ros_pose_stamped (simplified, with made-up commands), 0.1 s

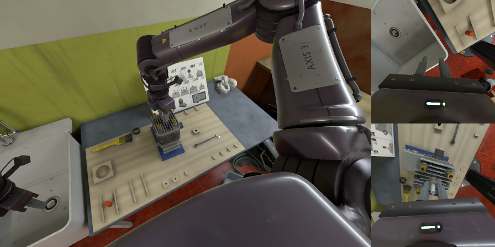R 509 -136 1047, 0 0 -100, -96 -28 0, 20. L 417 365 972, -4 3 -100, -67 -75 0, 30. Base. Head -28 52. Camera 123 -34 1500, 54 -29 -79, -47 -88 0
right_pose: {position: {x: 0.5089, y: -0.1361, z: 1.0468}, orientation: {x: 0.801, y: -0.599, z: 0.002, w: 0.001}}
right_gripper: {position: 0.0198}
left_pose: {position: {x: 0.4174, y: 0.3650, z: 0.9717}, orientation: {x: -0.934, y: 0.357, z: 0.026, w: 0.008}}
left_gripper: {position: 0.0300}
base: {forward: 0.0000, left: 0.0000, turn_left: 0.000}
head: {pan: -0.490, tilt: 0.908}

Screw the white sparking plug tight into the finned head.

right_pose: {position: {x: 0.5084, y: -0.1363, z: 1.0472}, orientation: {x: 0.790, y: -0.613, z: 0.002, w: 0.001}}
right_gripper: {position: 0.0000}
left_pose: {position: {x: 0.4174, y: 0.3647, z: 0.9718}, orientation: {x: -0.934, y: 0.357, z: 0.026, w: 0.009}}
base: {forward: -0.0001, left: -0.0001, turn_left: 0.000}
